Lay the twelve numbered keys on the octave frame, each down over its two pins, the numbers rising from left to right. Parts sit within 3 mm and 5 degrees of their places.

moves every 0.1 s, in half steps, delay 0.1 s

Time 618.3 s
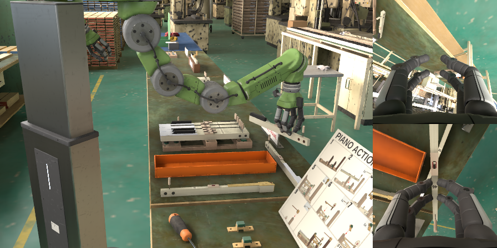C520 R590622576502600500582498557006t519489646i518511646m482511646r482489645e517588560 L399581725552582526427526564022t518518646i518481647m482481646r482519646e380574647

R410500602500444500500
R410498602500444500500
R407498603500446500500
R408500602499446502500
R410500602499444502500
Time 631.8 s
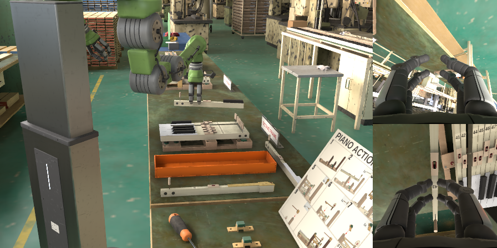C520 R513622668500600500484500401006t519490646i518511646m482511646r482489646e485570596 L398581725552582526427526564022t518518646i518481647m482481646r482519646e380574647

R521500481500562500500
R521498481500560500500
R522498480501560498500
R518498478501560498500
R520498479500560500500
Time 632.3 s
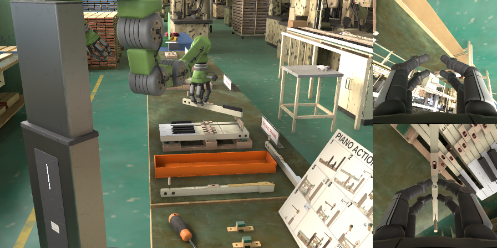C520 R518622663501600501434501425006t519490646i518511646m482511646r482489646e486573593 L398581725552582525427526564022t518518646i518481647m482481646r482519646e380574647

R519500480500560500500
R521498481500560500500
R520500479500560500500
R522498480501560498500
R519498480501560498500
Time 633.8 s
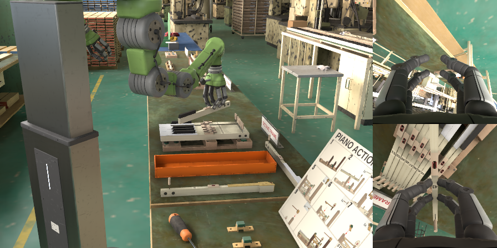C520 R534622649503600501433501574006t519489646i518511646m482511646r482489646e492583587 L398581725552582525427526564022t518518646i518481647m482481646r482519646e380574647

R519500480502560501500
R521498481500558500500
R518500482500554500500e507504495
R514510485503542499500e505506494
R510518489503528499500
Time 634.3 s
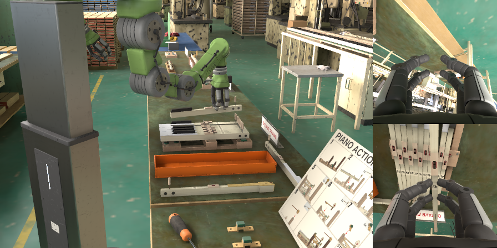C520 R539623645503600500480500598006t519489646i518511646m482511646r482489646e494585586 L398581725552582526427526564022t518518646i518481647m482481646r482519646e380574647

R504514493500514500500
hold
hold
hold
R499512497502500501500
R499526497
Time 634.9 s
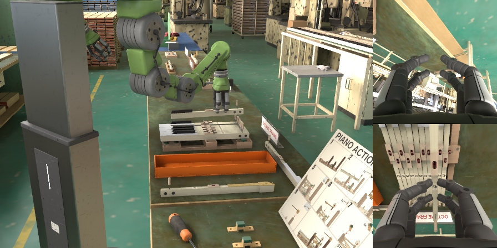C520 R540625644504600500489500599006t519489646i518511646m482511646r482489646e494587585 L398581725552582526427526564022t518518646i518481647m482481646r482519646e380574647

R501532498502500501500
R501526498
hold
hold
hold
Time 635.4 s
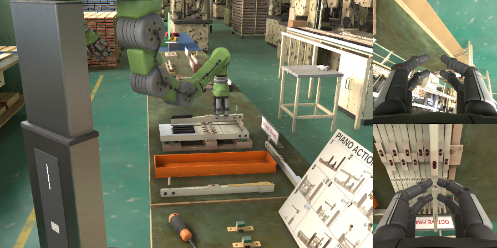C520 R540632644503600501489499599006t519489646i518511646m482511646r482489646e494591584 L399581725552582526427526564022t518518646i518481647m482481646r482519646e380574647

R500500496
hold
R500504496
R499506497
R499508497
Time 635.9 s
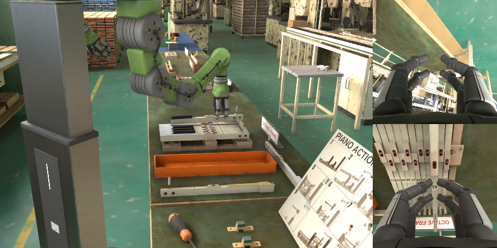C520 R539633644503600501489499599006t519489646i518511646m482511646r482489646e493591583 L398581725552582526427526564022t518518646i518481647m482481646r482519646e380574647

R499506497
R499508497
R499508497
R501508498
R499508497
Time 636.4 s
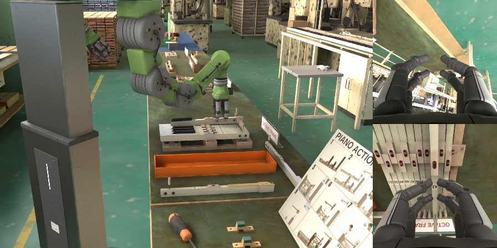C520 R539635644503600501489499599006t519489646i518511646m482511646r482489646e493592583 L398581725552582526427526564022t518518646i518481647m482481646r482519646e380574647

R500508496
R500508496
R501508498
R501508498
R499508497t500526486i500461473
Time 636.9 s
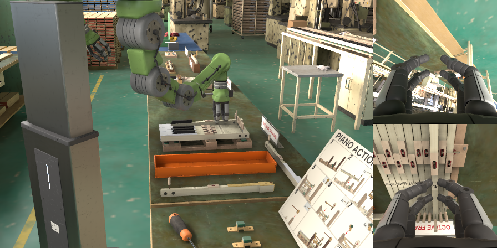C520 R540638644503600501489499599006t519489646i518511646m482511646r482489646e493593583 L398581725552582526427526564022t518518646i518481647m482481646r482519646e380574647

R499508497
R499506497
hold
hold
Rt500514494i500478489m500479490r500521490
Rt500499500i500499500m500499500r500501500
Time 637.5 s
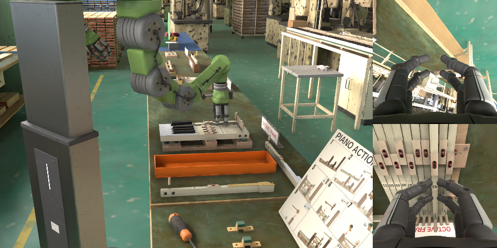C520 R539639644503600501489499599006t519489646i518511646m482511646r482489646e493594583 L398581725552582526427526564022t518518646i518481647m482481646r482519646e380574647

Ri500501500m500501500r500499500
Rt500499500i500501500m500501500r500499500
Rt500499499i500502499m500501499r500499499
R501502498t500498500i500502500m500502500r500498500
Rt500494500i500506500m500506500r500495500
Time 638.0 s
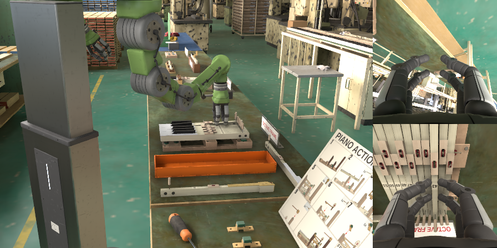C520 R539639644503600501489499599011t519487646i518513646m482513647r482486646e493594583 L398581725552582526427526564022t518518646i518481647m482481646r482519646e380574647

Rt500493501i500507501m500506500
Rt500492501i500508501m500504500
Rt500493501
Ri500505501
hold
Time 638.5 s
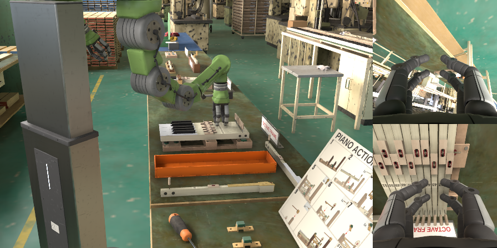C520 R539639644503600501489499599024t519479646i518519646m482519647r482481647e493594583 L398581725552582526427526564022t518518646i518481647m482481646r482519646e380574648

Rt500498501
R500500496
Rt499499501
R502482496
R504448493500496500500
R519428480500484500500t500501500i500499500
R540434457498464499500t501502500i500497500
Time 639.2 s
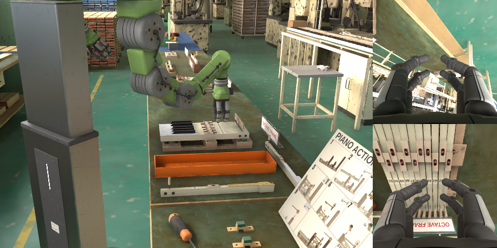C520 R540632644503600502486499599028t518478647i518522647m482519647r482481647e493592583 L399581725552582525427526564022t518518646i518481647m482481646r482519646e380574647

R558456439498448499500
R566480432497442501500
R569494430497438501500
R568500431497438501500
R568500431498438499500t500501500i500499500
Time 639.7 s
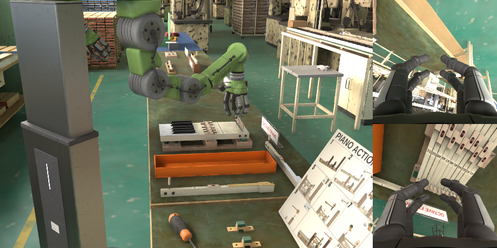C520 R556625628502600502441500581023t519480647i518520647m482519647r482481647e500585578 L399580725552582526427526564022t518518646i518481647m482481646r482519646e380574647

R567498433498438499500
R568498431498438499500
R568498431498440499500
R566498431498440499500
R566500431500438500500
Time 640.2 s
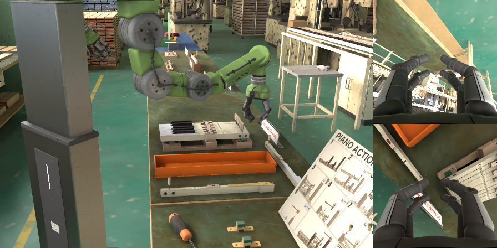C520 R576625608501600501405500532022t519481647i518519647m482519647r482481647e510579571 L399580725552582526427526564022t518518646i518481647m482481646r482519646e380574647

R564512436500440500500
R559536440498446499500
R543554455498460499500
R521560477500480500500
R504548493501494498500
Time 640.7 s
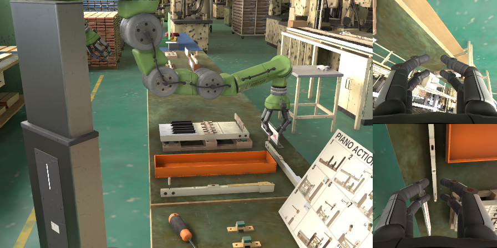C520 R589633595499600500400499492021t519481647i518519647m482519647r482481647e518577567 L399580724552582526427526564022t518518646i518481647m482481646r482519646e380574647

R498522499
hold
hold
hold
hold
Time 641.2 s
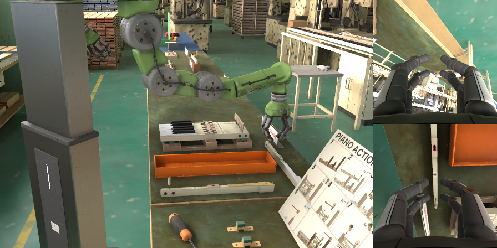C520 R589638595500600501400500491021t519481647i518519647m482519647r482481647e518580566 L399580724552582526427526564022t518518646i518481647m482481646r482519646e380574647

R498500499
R497500501
hold
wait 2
R497514496
R497530496
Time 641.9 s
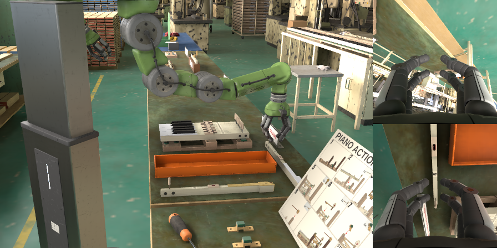C520 R589638596500600501400500491021t519481647i518519647m482519647r482481647e518580566 L399580725552582526427526564022t518518646i518481647m482481646r482519646e380574647

R496542498
R498546499e501524503
R498542499
R499530497t500504500i500496500m500497500r500503500
R498516499t500506500i500494500m500495500r500505500
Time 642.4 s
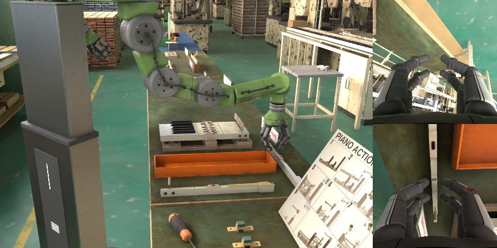C520 R589649596500600501400500491021t519482647i518519647m482519647r482481647e517585566 L399581725552582526427526564022t518518646i518481647m482481646r482519646e380575648

R497510496t500506500i500494500m500495500r500505500
Rt500506500i500494500m500495500r500505500
Rt500506500i500494500m500495500r500505500
Rt500501499i500499499m500495500r500505500
R498500499t500504498i500496498m500497499r500502499
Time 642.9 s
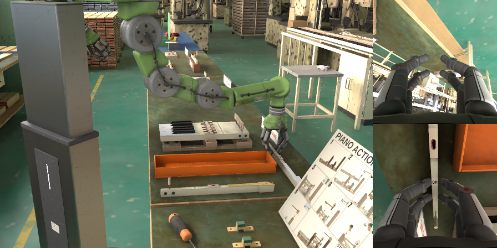C520 R589651595500600501400500491009t519488648i518513648m482513647r482487647e517586566 L399580724552582526427526564022t518518646i518481647m482481646r482519646e380575648

Rt500514493i500480491m500483492r500516492
Rt500524487i500467481m500469482r500530482
R500492500t500530482i500459472m500461473r500539474
R500480500m500462474r500538475
R499456497r500537476
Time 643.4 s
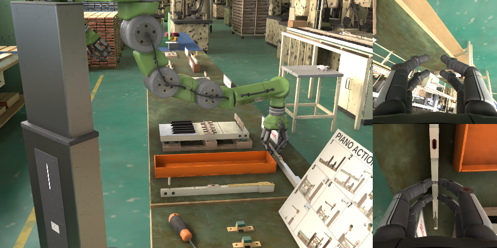C520 R589651595500600501400500491006t519490646i518512647m482511646r482489646e517586566 L399580725552582526427526564022t518518646i518481647m482481646r482519646e380575648

R497432496
R498414499
R498410499
R498426499
R500448500
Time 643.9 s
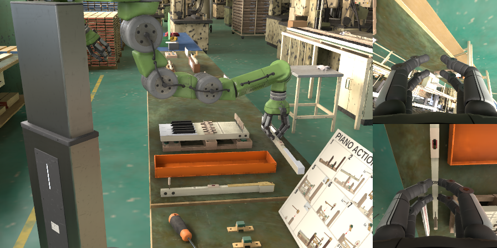C520 R589634595500600501400500491006t519490646i518512647m482511646r482490646e517580566 L399580724552582526427526564022t518518646i518481647m482481646r482519646e380575648

R501472498
hold
hold
hold
R481480520500514500500
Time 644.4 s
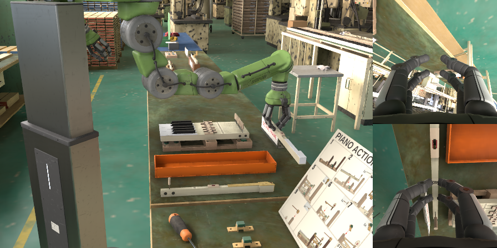C520 R589627595500600501400500491006t519490646i518512647m482511646r482490646e518577566 L399580725552582526427526564022t518518646i518481647m482481646r482519646e380575648

R463464542498530499500
R449472561498546499500
R438488574500556500500
R433498578502560501500
R433500578503560499500
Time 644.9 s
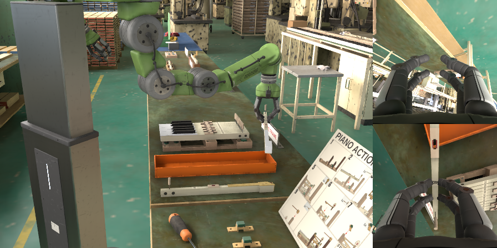C520 R579622607501600500402501522006t519490646i518512647m482511646r482490646e513578571 L399580724552582526427526564022t518518646i518481647m482481646r482519646e380575648

R436500578501560498500
R434500577500560500500
R434498577502560501500
R433498578503560499500
R435498579503560499500
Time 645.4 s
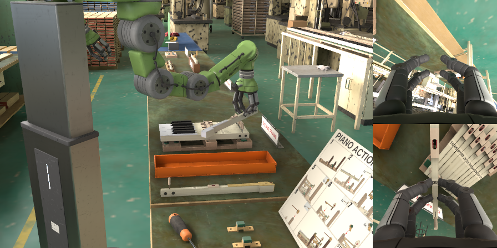C520 R562622629502600500429501570006t519490646i518512647m482511646r482490646e505583580 L399580725552582526427526564022t518518646i518481647m482481646r482519646e380575648

R436498578504560500500
R437498576504558502500
R441500569502554501500
R452508554503544499500
R469516536503530499500
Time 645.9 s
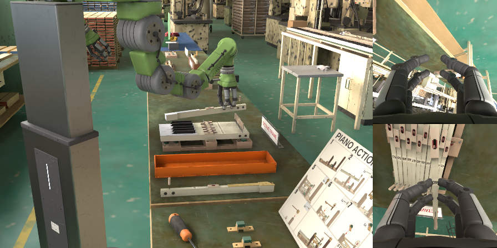C520 R545622650503600500474501597006t519490646i518512647m482511646r482490646e499585591 L398581725552582526427526564022t518518646i518481647m482481646r482519646e380575648

R485512517502516501500
hold
hold
hold
hold
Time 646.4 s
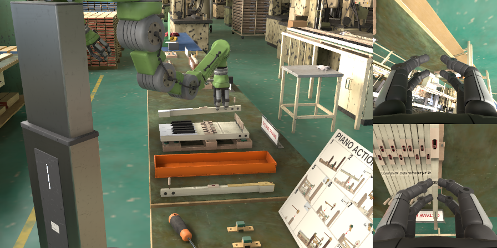C520 R541625655504600501489500599006t519490646i518512647m482511646r482490646e498586594 L399581725552582526427526564022t518518646i518481647m482481646r482519646e380575648

hold
R500498496
hold
R500498496502500501500
Rt499528484
hold
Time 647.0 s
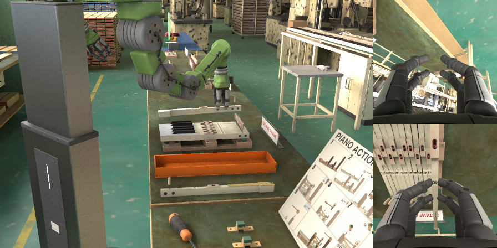C520 R541625655504600501489499599006t519490646i518512647m482511646r482490646e498587593 L398581725552582526427526564022t518518646i518481647m482481646r482519646e380575648

hold
R499510497
R500520496499500502500
R500522496
R502518496
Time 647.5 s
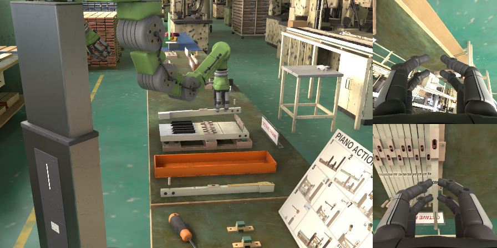C520 R541629655503600501488500599006t518490646i518512647m482511646r482490646e497588593 L398581725552582526427526564022t518518646i518481647m482481646r482519646e380575648

R499510497502500501500
R499502497
hold
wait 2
R501500498
R501502498
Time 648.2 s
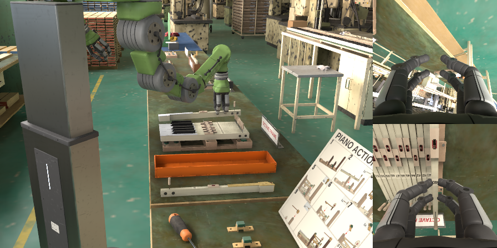C520 R541630655503600501488499599006t518490646i518512647m482511646r482490646e497589592 L398581725552582526427526564022t518518646i518481647m482481646r482519646e380575648

R499506497
R499508497
R499508497
R499508497
R499508497
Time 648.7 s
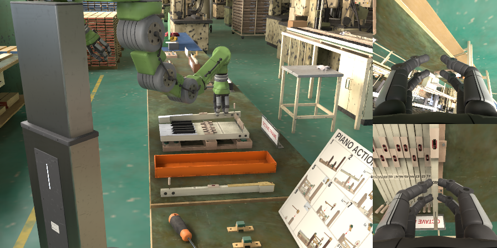C520 R541632655503600501488499599006t518490646i518512647m482511646r482490646e497590592 L398581725552582526427526564022t518518646i518481647m482481646r482519646e380575648

R502510496
R502510496
R499508497
R499508497
R499508497
